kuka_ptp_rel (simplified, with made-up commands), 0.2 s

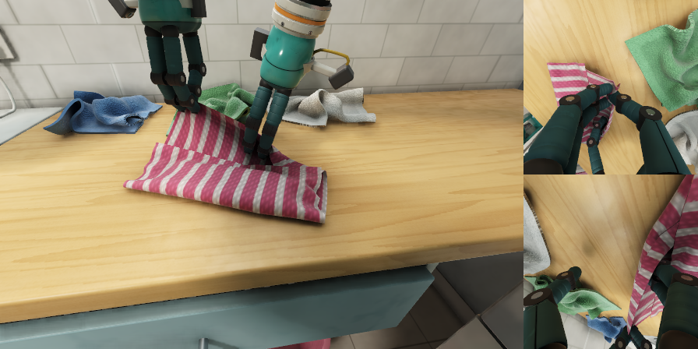R joints 81 49 -73 98 72 -69 -85, 527 -89 913, 29 16 -94, -87 46 -19, 85, tips 0 -51 146, 12 51 147, -12 50 146. L joints 105 27 -94 60 -71 79 24, 547 25 959, -2 0 -100, 89 -46 -2, 0, tips 0 5 146, 12 -6 147, -12 -6 147. Torso joints 486. Base. Head -11 35. Camera 195 -17 1059, 80 -16 -57, -19 -98 0

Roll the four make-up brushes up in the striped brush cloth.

R: PTP_REL {A1 -0.42, A2 0.99, A3 0.19, A4 -0.08, A5 0.36, A6 0.36, A7 -1.14}
